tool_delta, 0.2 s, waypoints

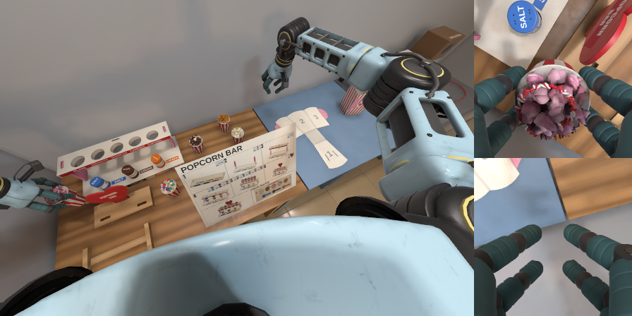R 151 445 579, -5 97 25, -99 -2 -11, 17, tips 19 -17 131, 19 17 131, -19 17 131, -19 -17 131. L -573 512 134, 8 99 14, 85 0 -52, 42, tips 19 29 131, 19 -30 131, -19 -30 131, -19 29 131. Base. Head -13 62. Camera 685, 0 88 47, 100 0 0

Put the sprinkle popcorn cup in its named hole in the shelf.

R500500500500500500501t500500500i500500500m500500500r500500500 L577488481498500511486t500492498i500513497m500512497r500487497 B500500500
